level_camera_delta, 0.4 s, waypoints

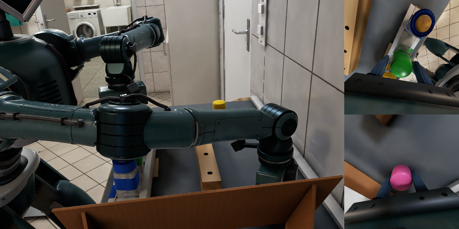R 182 474 552, 0 100 0, 49 0 87, 49. L -138 343 717, 0 100 0, -97 0 -24, 66. Base. Camera 509, -3 39 92, 100 8 0

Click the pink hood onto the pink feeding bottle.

R498494502500500500491 L501464501 B500500500
